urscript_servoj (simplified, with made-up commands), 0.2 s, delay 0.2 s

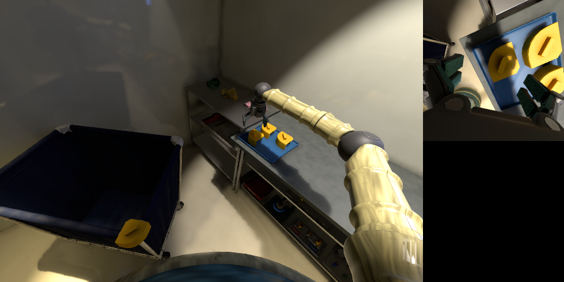R joints 78 40 102 68 77 85 35, 952 -344 146, 10 0 -100, -13 -99 -1, 112. Torso joints 772. Base. Head -5 42. Camera 134 -8 767, 74 -6 -67, -9 -100 0
servoj([1.3638, 0.6962, 1.7781, 1.1817, 1.3495, 1.4915, 0.6024])
rq_move(0)
set_torso([0.772])
set_base([0.000, 0.000, 0.0000])
set_head([-0.0866, 0.7325])

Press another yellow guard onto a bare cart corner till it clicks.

servoj([1.3837, 0.6532, 1.7684, 1.0300, 1.4017, 1.5662, 0.5593])
set_base([0.000, 0.000, 0.0001])
set_head([-0.0880, 0.7323])
